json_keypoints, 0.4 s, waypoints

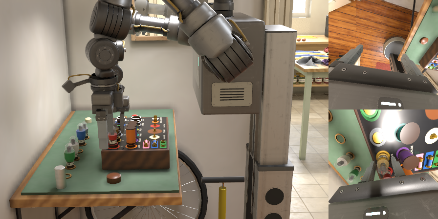R 421 -102 130, 0 0 -100, -100 1 0, 44. L 388 358 274, 0 0 -100, 0 -100 0, 110. Base. Camera 247 1381 644, 0 -96 -29, -100 1 -2
{"right": {"points": [420.8, -101.7, 249.6, 452.5, -102.3, 129.6, 389.0, -101.9, 129.6]}, "left": {"points": [387.7, 358.3, 393.6, 387.7, 293.4, 273.5, 387.8, 423.4, 273.6]}, "base": [0.0, 0.0, 0.000]}

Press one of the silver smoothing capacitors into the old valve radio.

{"right": {"points": [421.9, -104.2, 297.7, 453.6, -104.8, 177.7, 390.1, -104.4, 177.7]}, "left": {"points": [387.8, 358.4, 393.2, 387.8, 293.5, 273.2, 387.8, 423.5, 273.2]}, "base": [-0.1, 0.0, -0.001]}
